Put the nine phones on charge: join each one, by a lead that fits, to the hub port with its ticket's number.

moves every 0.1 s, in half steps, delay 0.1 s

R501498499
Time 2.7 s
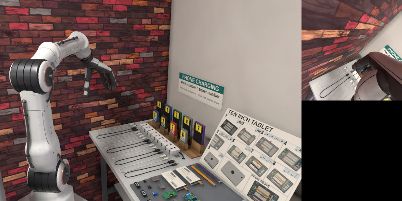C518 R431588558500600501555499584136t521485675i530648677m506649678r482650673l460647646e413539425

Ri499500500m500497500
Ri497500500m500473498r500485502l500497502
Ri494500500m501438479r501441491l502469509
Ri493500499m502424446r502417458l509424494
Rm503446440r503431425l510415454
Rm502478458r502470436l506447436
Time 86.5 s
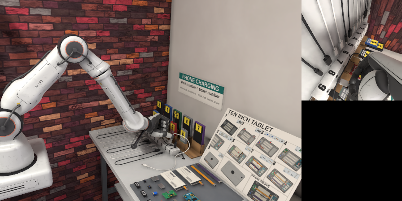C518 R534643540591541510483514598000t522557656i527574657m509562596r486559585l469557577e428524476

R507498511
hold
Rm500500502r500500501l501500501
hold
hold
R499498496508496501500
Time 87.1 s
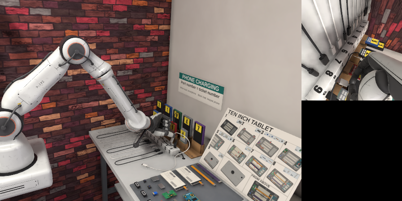C518 R536643542591541510483513598000t522557656i527574657m509562597r486559586l469557578e429525477

R501496492518492504500
R502496488522490505500
R502494488521488507500r500499501
R501494490519486506500m500500501l501500501
R501494492517488506500
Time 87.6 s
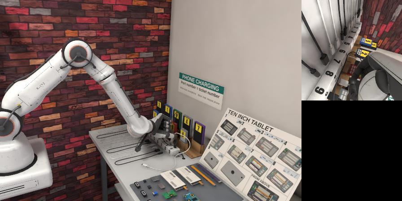C518 R536642541588542522476499597000t522557656i527574657m509562597r486559587l469557578e433528473

R500498494511492504500m500500502r500500501l501500501
R499500497
hold
hold
hold
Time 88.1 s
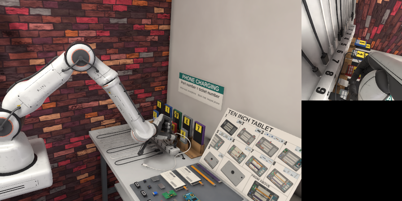C518 R536642541585542531470491595000t522557656i527574657m509561599r486558588l470557579e436530470

R500502500
R502504501
R502504501r500500501l500500501
R500502500
R498504499
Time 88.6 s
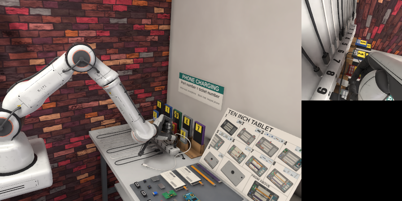C518 R536643541585542531470491595000t522557656i527574657m509561599r486558589l470557580e436531471

hold
hold
hold
R493500496499496497500
R488500492497492495500
R487500489498490493500
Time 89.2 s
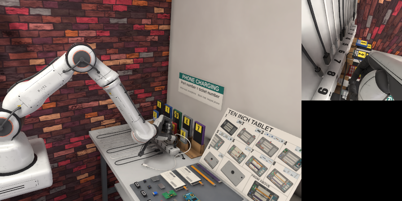C518 R536643541585542531469492595000t522557656i527574657m509561599r486558589l469557580e437531471

R489498490498490493500
R489498490497490495500
R489498490496490494500
R489500490496490492500
R488500492498490493500
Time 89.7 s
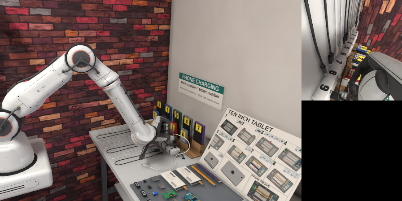C518 R533643539584538538460497592000t522557656i527575657m509561599r486558589l469557580e437531468

R490502492497492495500t503507496i501494497m500501500r500500499l501500499
R494502494
R497502495498498499500t503509495i501493496m500501499r500500498
hold
Rt503510495i502492496m500500498r500500498l500500499
